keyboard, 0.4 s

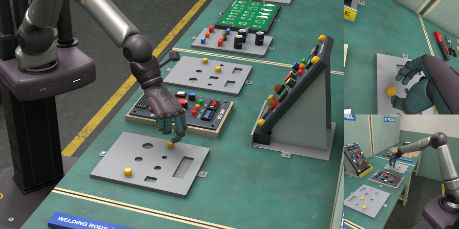R -1 814 1268, 0 100 0, 65 0 -76, 29, tips 15 25 124, 24 69 126, 6 69 125, -10 41 66, -22 40 59. Base. Camera 870, 0 51 86, 100 0 0

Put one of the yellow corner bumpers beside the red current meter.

> f15 index 0 -2 -1
